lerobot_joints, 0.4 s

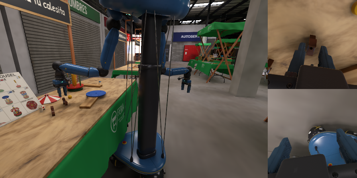R joints 96 -1 95 0 -94 4, 42 -562 771, 0 0 -100, -98 18 0, 94. L joints 82 11 94 0 -105 -55, 137 631 845, 0 0 -100, 46 -89 0, 30. Torso joints 708. Base. Camera -927 484 1168, 88 -38 -28, -40 -92 1
{"right_j1.pos": 96.2, "right_j2.pos": -1.3, "right_j3.pos": 95.4, "right_j4.pos": -0.1, "right_j5.pos": -93.9, "right_j6.pos": 4.0, "right_grip.pos": 100, "left_j1.pos": 82.3, "left_j2.pos": 10.6, "left_j3.pos": 94.4, "left_j4.pos": 0.1, "left_j5.pos": -105.0, "left_j6.pos": -54.6, "left_grip.pos": 31, "t1.pos": 708.0, "forward.pos": 0.0, "left.pos": 0.0, "turn_left.pos": 0.0}

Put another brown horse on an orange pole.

{"right_j1.pos": 96.2, "right_j2.pos": -1.3, "right_j3.pos": 95.4, "right_j4.pos": -0.1, "right_j5.pos": -93.9, "right_j6.pos": 4.0, "right_grip.pos": 100, "left_j1.pos": 82.3, "left_j2.pos": 10.1, "left_j3.pos": 91.7, "left_j4.pos": 0.1, "left_j5.pos": -101.9, "left_j6.pos": -54.5, "left_grip.pos": 31, "t1.pos": 708.0, "forward.pos": 0.0, "left.pos": -0.1, "turn_left.pos": 0.0}
